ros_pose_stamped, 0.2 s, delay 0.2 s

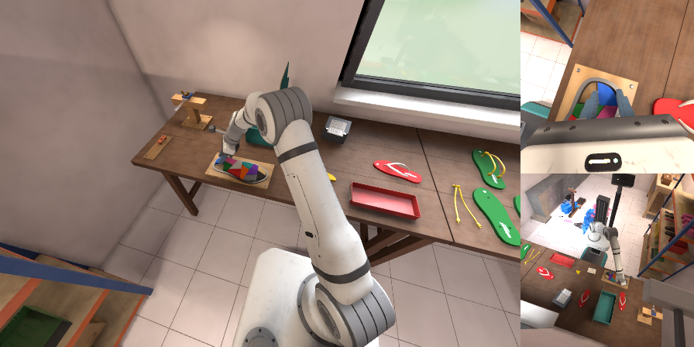R 496 511 36, -18 43 -88, 92 38 0, 32. Base. Camera -5 171 685, 58 17 -80, 28 -96 0
pose: {position: {x: 0.4963, y: 0.5113, z: 0.0361}, orientation: {x: -0.539, y: -0.806, z: -0.134, w: 0.203}}
gripper: {position: 0.0325}
base: {forward: 0.0000, left: 0.0000, turn_left: 0.000}

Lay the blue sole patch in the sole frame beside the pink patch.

pose: {position: {x: 0.4965, y: 0.5113, z: 0.0359}, orientation: {x: -0.539, y: -0.806, z: -0.134, w: 0.203}}
gripper: {position: 0.0439}
base: {forward: 0.0001, left: 0.0000, turn_left: 0.000}
